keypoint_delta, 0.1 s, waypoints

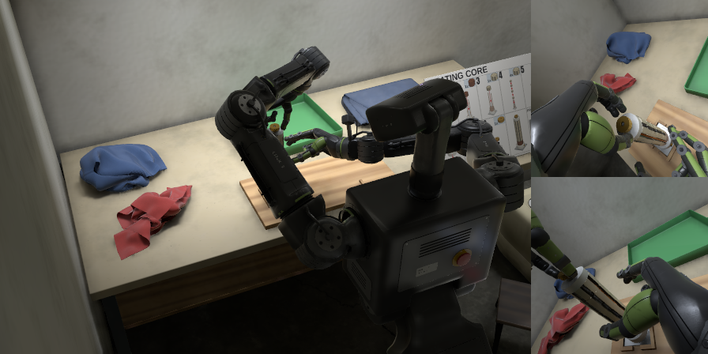R 34 1007 1405, -93 34 -12, -12 1 99, 81, tips 15 0 125, 23 97 127, 6 95 125, -10 40 66, -21 39 60. L -15 921 1403, 0 100 0, 99 0 -15, 33, tips 15 -23 125, 23 -71 125, 7 -71 125, -10 -40 66, -21 -39 59. Base. Camera 1180, -3 62 79, 100 4 0

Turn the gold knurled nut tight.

R500500500498501518502500483t501517501i500498500m500491500r500500497l501500497 L500500501505501499496501501t500500500i500500500r500499500l500500500 B500501500
